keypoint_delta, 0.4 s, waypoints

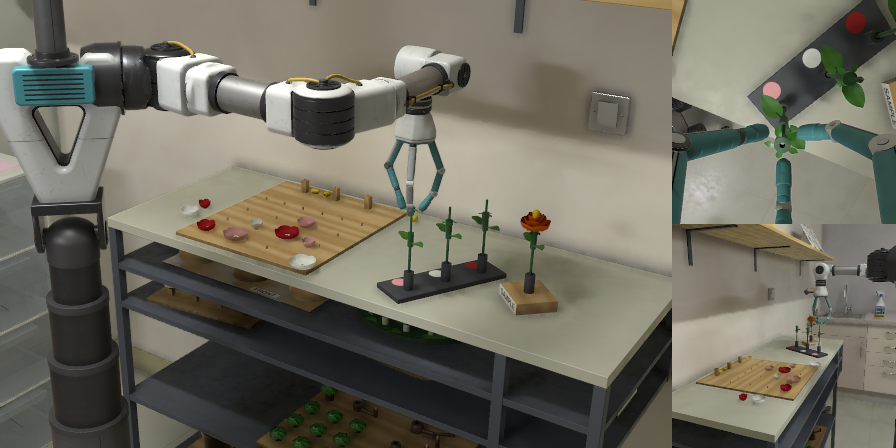R 163 728 1832, 0 100 0, 75 0 -66, 31, tips 0 -23 200, 18 10 200, -19 11 199. Base. Camera 927, 0 39 92, 100 -1 0

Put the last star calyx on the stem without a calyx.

R500512500504499497497499503t500500500i499499500m502499500 B500500500
